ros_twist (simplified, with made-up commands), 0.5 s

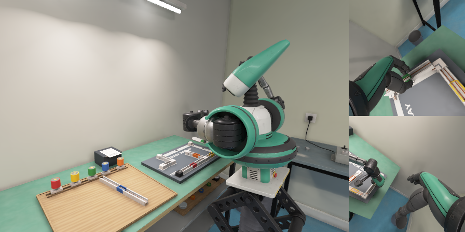R 329 -400 1266, 0 0 -100, 100 0 0, 96, tips 15 -12 123, 21 106 124, 4 106 125, -13 107 122, -28 104 102. L 430 -286 898, 6 20 -98, -2 98 20, 18, tips 16 -30 124, 24 -63 125, 6 -63 125, -10 -43 56, -22 -41 51. Base. Camera -231 833 1351, 64 -74 -21, -75 -66 3

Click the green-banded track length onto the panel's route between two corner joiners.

right_twist: {linear: {x: 0.000, y: 0.000, z: 0.000}, angular: {x: 0.00, y: 0.00, z: 0.00}}
right_gripper: {position: 0.096}
right_thumb: {thumb_x: 0.000, thumb_y: 0.000, thumb_z: 0.000}
right_index: {index_x: 0.000, index_y: 0.000, index_z: 0.000}
right_middle: {middle_x: 0.000, middle_y: 0.000, middle_z: 0.000}
right_ring: {ring_x: 0.000, ring_y: 0.000, ring_z: 0.000}
right_little: {little_x: 0.000, little_y: 0.000, little_z: 0.000}
left_twist: {linear: {x: -0.001, y: 0.001, z: 0.008}, angular: {x: 0.01, y: 0.02, z: -0.02}}
left_gripper: {position: 0.003}
left_thumb: {thumb_x: 0.000, thumb_y: 0.000, thumb_z: 0.000}
left_index: {index_x: 0.000, index_y: 0.000, index_z: 0.000}
left_middle: {middle_x: 0.000, middle_y: 0.000, middle_z: 0.000}
left_ring: {ring_x: 0.000, ring_y: 0.000, ring_z: 0.000}
left_little: {little_x: 0.000, little_y: 0.000, little_z: 0.000}
cmd_vel: {linear: {x: 0.000, y: 0.000}, angular: {z: 0.000}}
